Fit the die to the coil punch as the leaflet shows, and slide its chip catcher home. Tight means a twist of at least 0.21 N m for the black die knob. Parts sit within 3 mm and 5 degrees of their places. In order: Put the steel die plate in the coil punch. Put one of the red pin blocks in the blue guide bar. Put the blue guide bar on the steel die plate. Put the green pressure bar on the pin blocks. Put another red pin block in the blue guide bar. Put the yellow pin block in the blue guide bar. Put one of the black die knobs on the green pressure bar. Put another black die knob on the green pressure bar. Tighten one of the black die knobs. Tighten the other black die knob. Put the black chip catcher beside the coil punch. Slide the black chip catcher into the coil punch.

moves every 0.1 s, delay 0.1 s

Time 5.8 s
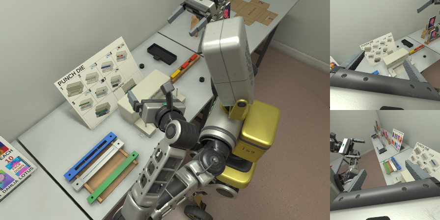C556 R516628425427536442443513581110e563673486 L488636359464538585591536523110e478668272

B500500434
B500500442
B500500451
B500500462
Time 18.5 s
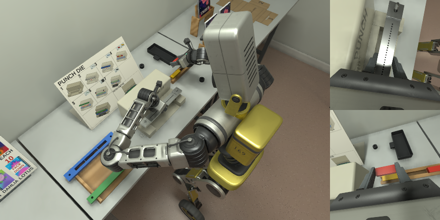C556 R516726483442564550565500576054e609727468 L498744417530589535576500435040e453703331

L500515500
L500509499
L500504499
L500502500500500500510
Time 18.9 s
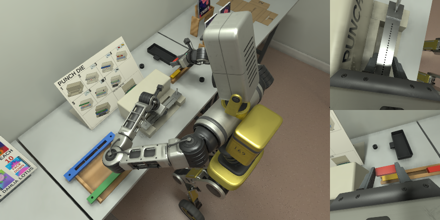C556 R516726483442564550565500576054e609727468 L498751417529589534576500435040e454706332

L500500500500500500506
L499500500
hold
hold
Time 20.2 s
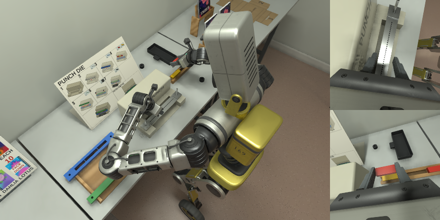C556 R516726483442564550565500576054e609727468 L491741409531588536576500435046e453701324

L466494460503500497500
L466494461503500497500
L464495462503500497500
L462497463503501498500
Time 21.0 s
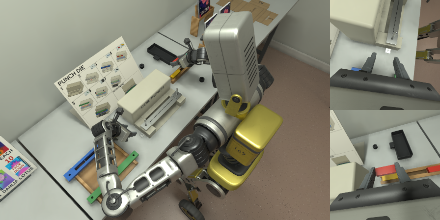C556 R516726483442564550565500576054e609727468 L458737379538582543576499435049e463689288

L454503476503500498500
L454505476503500498500
L453505477503500498500e493505511
L453505478503500498503e490505516
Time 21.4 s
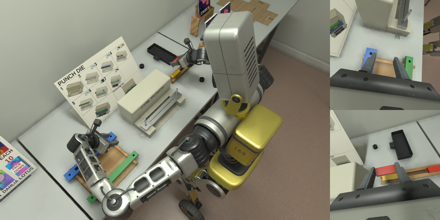C556 R516726483442564550565500576054e609727468 L441738370540579547576500435049e463690288

L452504478503500498500
L455506478502500498500
L467508484502500499500
L480511490
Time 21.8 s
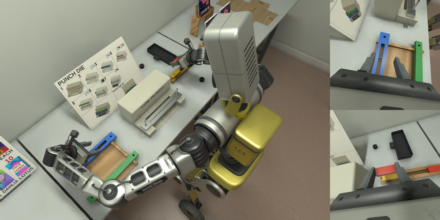C556 R516726483442564550565500576054e609727468 L420740361544575550576500435052e459693297

L490509495500500500500
L495505498
hold
hold
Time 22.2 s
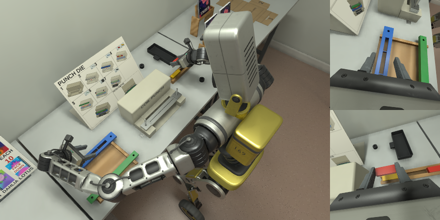C556 R516726483442564550565500576054e609727468 L415744358544574551576500435052e457695302

hold
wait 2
L500511499
L500521499
L500525500
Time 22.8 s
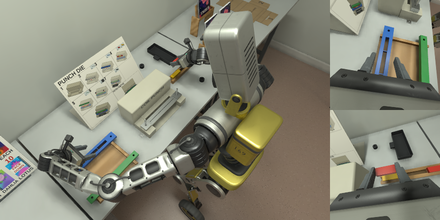C556 R516726483442564550565500576054e609727468 L415745358544574551576500435052e457696303

L500521500500499500500
L500514500
hold
hold
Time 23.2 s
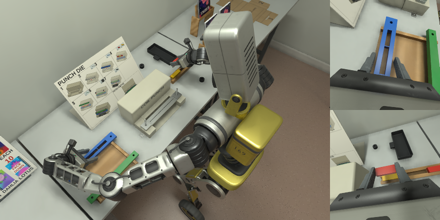C556 R516726483442564550565500576054e609727468 L415754358544574551576500435052e457699305

hold
L500500500500500500460
L500500500500500500460
L500500500500500500461
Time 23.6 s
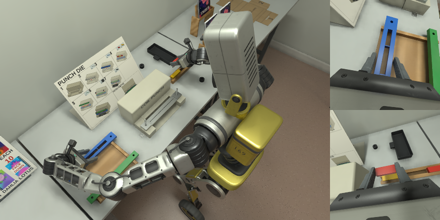C556 R516726483442564550565500576054e609727468 L414754358544574551576500435039e457699305

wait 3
L500495500
L500488500
L500476501
L503469501
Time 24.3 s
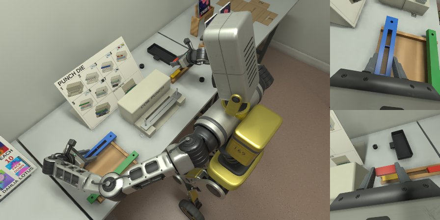C556 R516726483442564550565500576054e609727468 L414753358544574551576500435040e457698304

L516467503
L532469506
L545472509
L550476510
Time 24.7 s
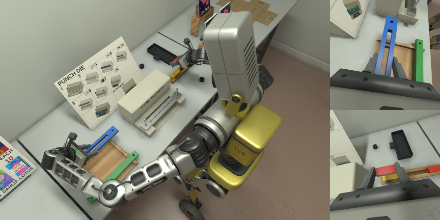C556 R516726483442564550565500576054e609727468 L421740359543574551576500435040e460693295

L552478511
L552479513
L551481517
L549485522
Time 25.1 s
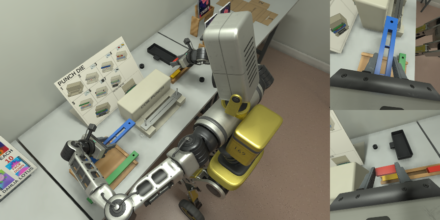C556 R516726483442564550565500576054e609727468 L443730363543574551576500435040e467685282

L546489529
L543493535
L540497540
L538500542
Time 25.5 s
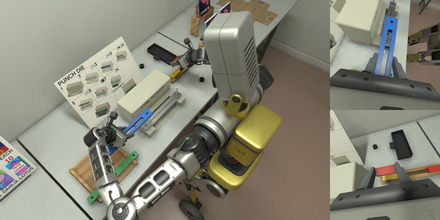C556 R516726483442564550565500576054e609727468 L463726375543574551576500435040e468684281

L537501542e480515530
L537501543
L536501543
L536502543
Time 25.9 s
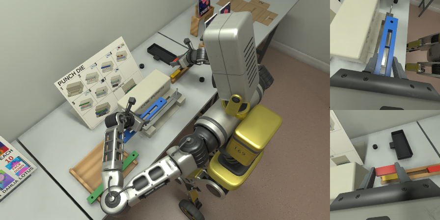C556 R516726483442564550565500576054e608727468 L480727392543574551576500435040e460690292

L536502542
L534502540
L526505530
L516509519
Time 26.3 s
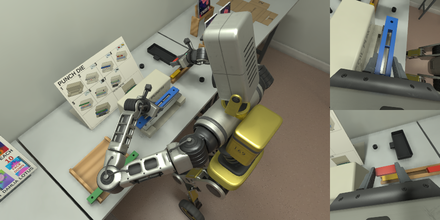C556 R516726483442564550565500576054e608727468 L495728410544574551576500435040e454698313

L507507510
L503504504
L501501501
L501500500
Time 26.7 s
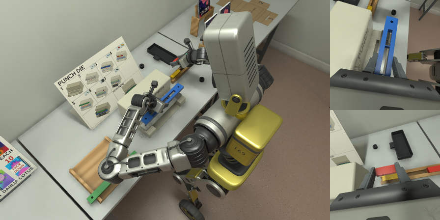C556 R516726483442564550565500576054e608727468 L500731415544574551576500435040e453701320

hold
hold
hold
L496499503
L494499505
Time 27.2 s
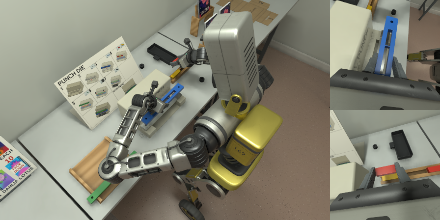C556 R516726483442564550565500576054e608727468 L500731416544574551576500435040e453701320

L495500504
L497502502
L499504501
L500507500
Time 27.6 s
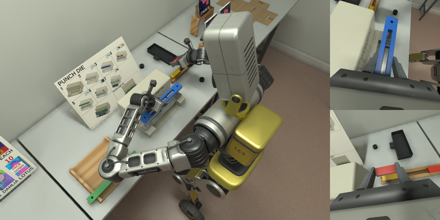C556 R516726483442564550565500576054e608727468 L498732417544574551576500435040e453701321

L500508499
L500508499
L500508500
L500508500
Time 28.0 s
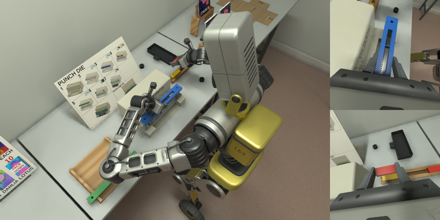C556 R516726483442564550565500576054e608727468 L498735417544574551576500435040e454703320

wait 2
L500499500
hold
L500501500
L500510500
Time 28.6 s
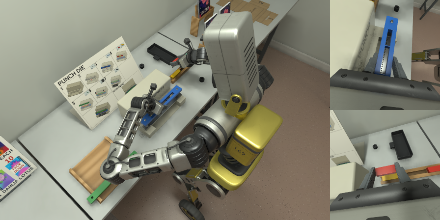C556 R516726483442564550565500576054e608727468 L498737417544574551576500435040e454704320

L500519500
L500520500
L500515499
L500508499
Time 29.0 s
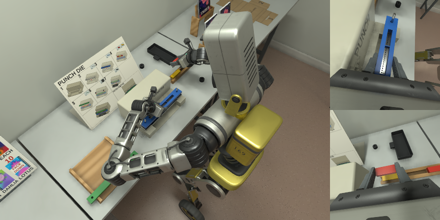C556 R516726483442564550565500576054e608727468 L498744417544574551576500435040e455706320

L500503500500501500511
L500500500
hold
hold
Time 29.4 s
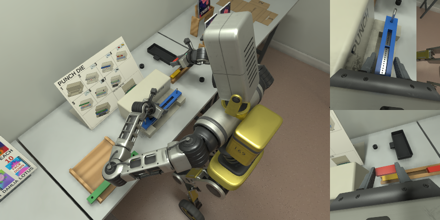C556 R516726483442564550565500576054e608727468 L498746417544574551576500435051e455707320

R499494489 L500496500
R497487476e482498502 L500492500
R495481464e472489508 L500486499
R493480457500500499500e464479513 L498481497
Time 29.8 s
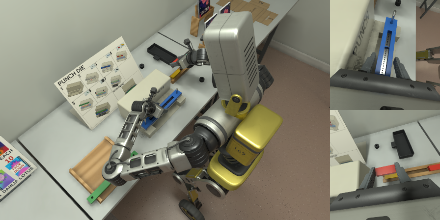C556 R515723478442564550565500576054e605727469 L498744417544574551576500434051e455706320

R491483452e456475512 L488481484
R488488450500500499500e451474507 L477483470501500499497
R485495450e450476501 L469488459
R482502451500500500500e450476495 L466493456501500499500
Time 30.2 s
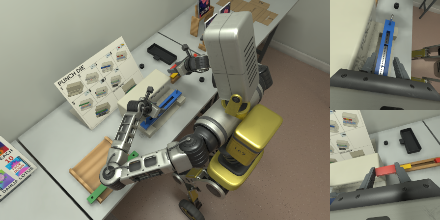C556 R512717461443565550565499576054e587718474 L495738413544574551576500435049e455701312

R480509453e453479491 L466495455
R479513454e455479487 L466495454
R479515455499499501500e457479482 L467497453501500499500
R479516455e458480477 L467499453501500499497
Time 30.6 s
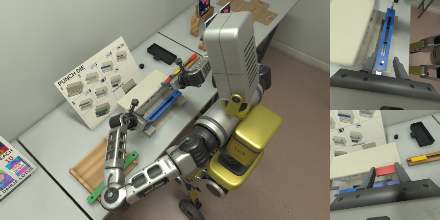C556 R503719441443565551565499576054e566708470 L480734394545572552576500435048e461692291

R478516454e458480472 L469501452
R478516454500500500500e459477468 L471504451500501500496
R479516455e463477466 L473507450501501499500
R481516458e468476465 L474509450
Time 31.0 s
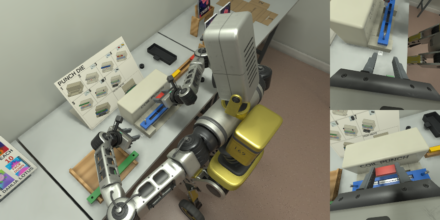C556 R494726421442564550565500576054e548699459 L466734374546571553576500435044e470683278

R486515470e478481473 L475510450
R492514482e488488484 L475510450
R496510492e494490492 L476510450501500500497
R498505496e497491497 L477511452501500499497
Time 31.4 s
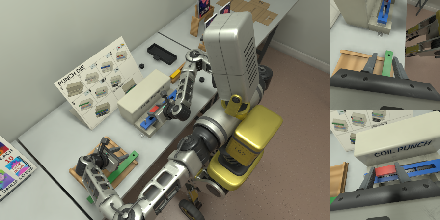C556 R486733406442564550565499576054e537691447 L453738350547570554576500435044e476676273

Re498492498 L483513463
L490514478500501500500
R500500500e499492500 L495510490
Re498490497 L497505496
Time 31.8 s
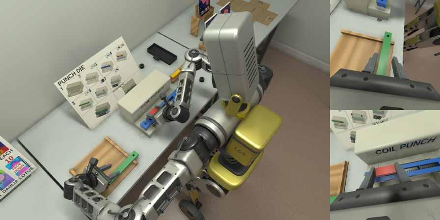C556 R485735405442564550565500576054e536688446 L445743334547569555576500435041e477676272

L499502498
hold
hold
L500500500
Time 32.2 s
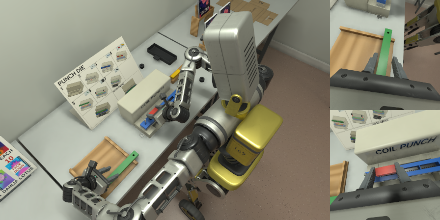C556 R485735405442564550565500576054e536685445 L444745333547569554575500434041e476676273

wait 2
R500504500e499498498
R500509500e498496496
R500510500e498496496
R500510500e498496496
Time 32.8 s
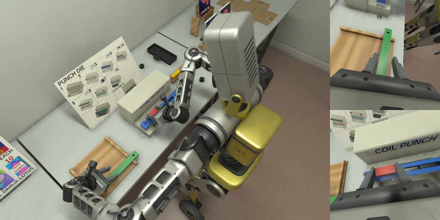C556 R485737405442564550565500576054e536685445 L444745333547569554575500434041e476676273

R500510500
R500509500
hold
R500501500
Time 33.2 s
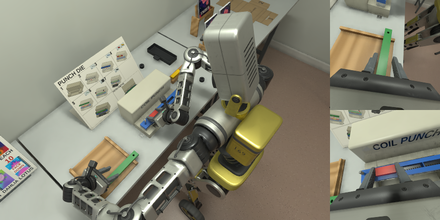C556 R485741405442564550565500576054e535684444 L444745333547569554575500434041e476677273

hold
hold
R500500500500500500513 L500511500
L500521500
L500524500
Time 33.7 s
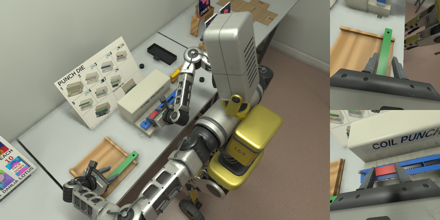C556 R485741405442564550565500576054e535685444 L444745333547569554575500434041e476677273

L500522500
R500498500 L500514500
R500494500 L500506500500500500460
R500482500
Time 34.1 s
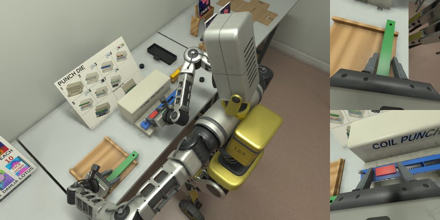C556 R485741405442564550565500576067e535685444 L444755333547569554575500434041e473680275

R502471503e502475503
R510474516e509470515
R520483530e518468526
R527492541e526471534
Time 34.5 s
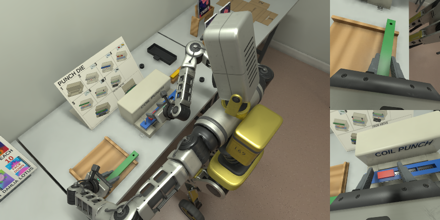C556 R487731407442564550565500576067e537676447 L444755333547569555575500434030e473680275

R529496545e532478537
R529498546e536487537
R530498546501501499500e540491537
R531499546501503497500e543492534
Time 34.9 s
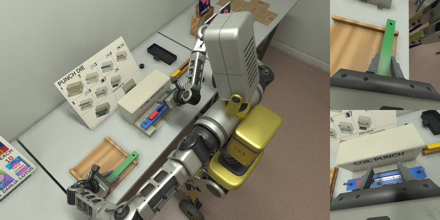C556 R499729425442564550565500576067e550667462 L444755333548569555575500434030e473680275

R531499547501505495500e546492530
R532499547500506492500e549490525
R532500546499507490500
R532501546496505490500
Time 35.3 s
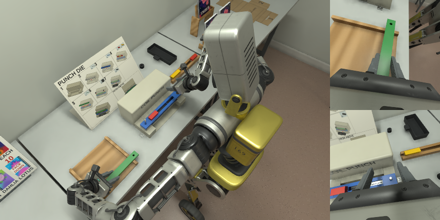C556 R513728445449568553569495572067e571663475 L444755333548569555575500434030e473680275

R530502546493501491500
R527503546492496497500e586508512
R523504546493493504500e592517503
R520505547498493509500e586532494
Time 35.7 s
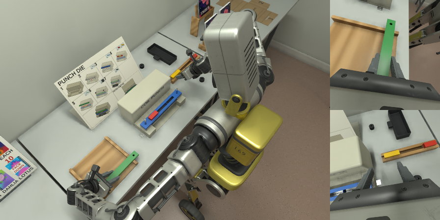C556 R526729465458577547569494572067e602664482 L444755333548569555575500434030e473680275

R518506550503495512500e577537486
R517507553507498511500e558531482
R517508553509501508500e541524484
R517509552506502504500
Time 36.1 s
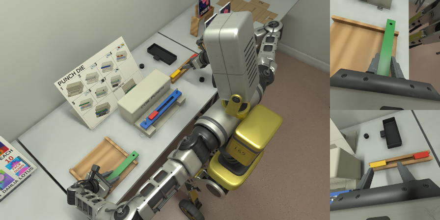C556 R535732485443569545564502577067e634677476 L444755333548569555575500434030e473680275

R518510552503502502500
R517510551
R516511548
R512512536
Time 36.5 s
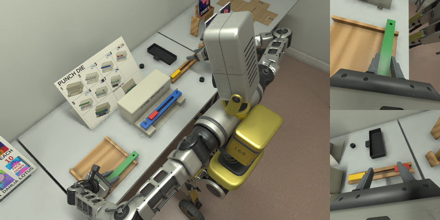C556 R542735505442563551565500576067e644682471 L444755333548569555575500434030e473680275

R508513522
R504510510
R501505504
R500501501
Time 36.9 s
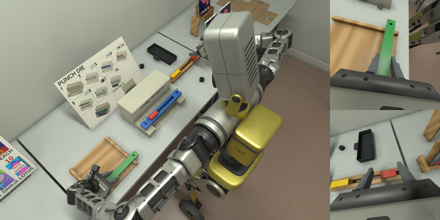C556 R547741518441563551565500576067e644682471 L444755333548569555575500434030e473680275

hold
R500500500
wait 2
R500511500500499500500 L500495500
R500521500 L500487500
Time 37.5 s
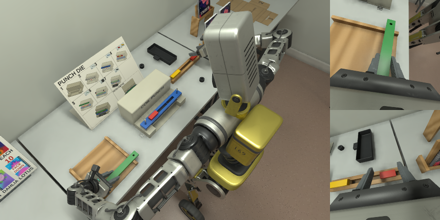C556 R547741519442563551565500576067e644682471 L444755333548569555575500434030e473680275

R501525500 L500477501
R501522500 L500469501
R500514500 L499468508
R500505501500500500460 L499471515
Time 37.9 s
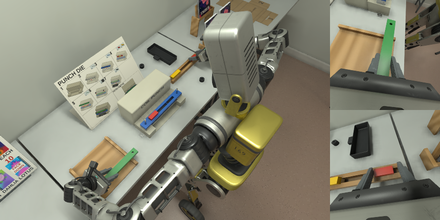C556 R547751519441563550565500576067e641683473 L444745333547570554575500434030e476677273

R501501501500500500460 L499475519
R501501501500500500460 L499478521
R501501501500500499490 L499480522
R501501501500500499490 L498481522
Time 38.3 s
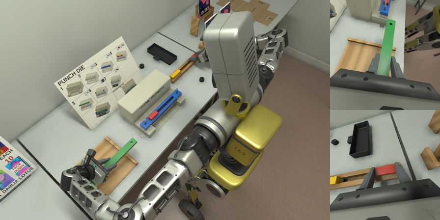C556 R547752519441563550564500576054e641684473 L444735342547569554575500434030e476676273

R501501501500501500490 L498483520
L499486516
L500491509
hold
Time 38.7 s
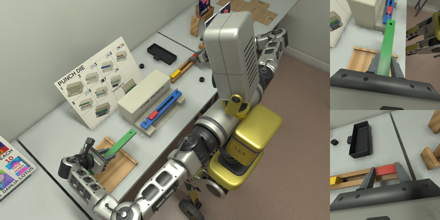C556 R547752519441563550565500576054e640684473 L443728349547569554575500434030e473679275

hold
hold
R500495500 L500499500500499500500
R500488500
R499477500
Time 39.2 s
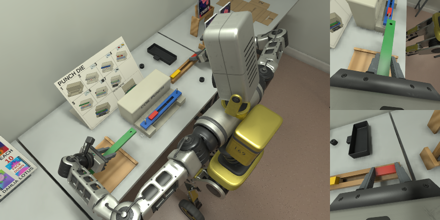C556 R547751519442564550565500576054e641684473 L443728350547569555576500435030e473679275

R498469497
R493467484
R487469470 L500500500
R482471459
